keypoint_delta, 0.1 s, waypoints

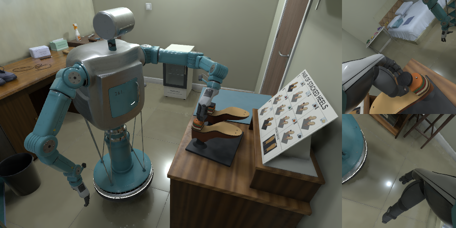R -528 1051 704, -47 86 20, 70 50 -50, 96, tips 15 -12 123, 21 106 124, 4 106 125. L 158 529 783, 0 100 -1, 48 2 88, 36, tips 15 -19 124, 24 -71 126, 6 -71 125. Base. Camera 1476, 0 55 83, 100 -1 0

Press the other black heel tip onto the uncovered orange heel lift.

R500500500t500500500i500500500m500500500 L494505506493499487506500512t501486497i500507499m500506499
